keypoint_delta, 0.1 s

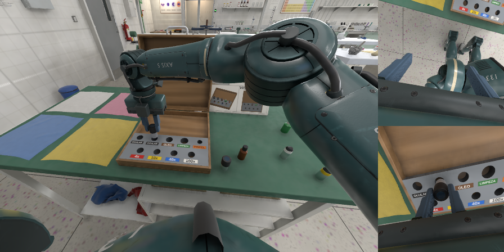R -130 294 340, 0 100 0, 100 0 -8, 28. L -273 -15 112, 0 100 0, 100 0 -10, 110. Base. Head 6 40. Camera 1182, 0 64 76, 100 0 0

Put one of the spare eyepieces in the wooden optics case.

R499502500505500499496500500 L500500500 B500500500
